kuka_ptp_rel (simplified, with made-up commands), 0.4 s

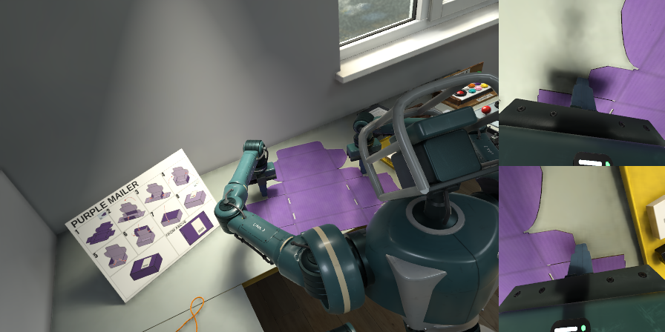R joints 86 24 -89 73 -93 89 -126, 550 -127 812, 0 -1 -100, -9 -100 1, 0. L joints 83 33 -83 63 -97 90 -156, 591 254 812, 1 0 -100, -8 -100 0, 0. Torso joints 274. Base. Camera -367 358 1698, 79 -6 -61, -22 -96 -19

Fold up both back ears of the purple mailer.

R: PTP_REL {A1 1.13, A2 -0.10, A3 0.48, A4 0.30, A5 0.67, A6 1.17, A7 0.36}
R: GRIP(0.2)
L: PTP_REL {A1 1.19, A2 0.02, A3 0.33, A4 0.49, A5 0.41, A6 1.33, A7 0.45}
L: GRIP(0.2)
